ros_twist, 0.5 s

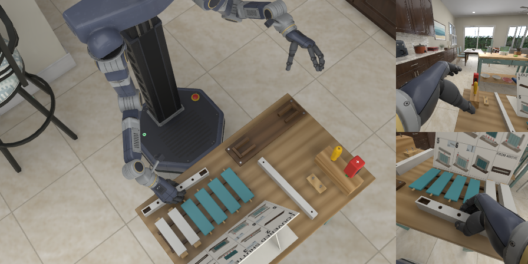R 469 -268 24, 2 47 -88, 100 -3 0, 20, tips 16 29 124, 21 64 125, 3 64 125, -13 63 122, -28 62 110. L 499 322 363, 63 -46 -63, -77 -45 -44, 96, tips 15 12 123, 21 -106 124, 4 -106 125, -13 -107 122, -28 -104 102. Base. Camera 1029 -437 1779, -37 20 -91, 62 78 -8

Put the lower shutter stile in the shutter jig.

right_twist: {linear: {x: 0.000, y: 0.002, z: 0.028}, angular: {x: 0.00, y: 0.00, z: 0.00}}
right_gripper: {position: 0.005}
right_thumb: {thumb_x: -0.005, thumb_y: -0.015, thumb_z: 0.008}
right_index: {index_x: 0.001, index_y: 0.006, index_z: 0.003}
right_middle: {middle_x: 0.001, middle_y: 0.003, middle_z: 0.001}
right_ring: {ring_x: 0.000, ring_y: 0.000, ring_z: 0.000}
right_little: {little_x: 0.000, little_y: -0.001, little_z: -0.001}
left_twist: {linear: {x: 0.000, y: 0.000, z: 0.000}, angular: {x: 0.00, y: 0.00, z: 0.00}}
left_gripper: {position: 0.096}
left_thumb: {thumb_x: 0.000, thumb_y: 0.000, thumb_z: 0.000}
left_index: {index_x: 0.000, index_y: 0.000, index_z: 0.000}
left_middle: {middle_x: 0.000, middle_y: 0.000, middle_z: 0.000}
left_ring: {ring_x: 0.000, ring_y: 0.000, ring_z: 0.000}
left_little: {little_x: 0.000, little_y: 0.000, little_z: 0.000}
cmd_vel: {linear: {x: 0.000, y: 0.000}, angular: {z: 0.000}}
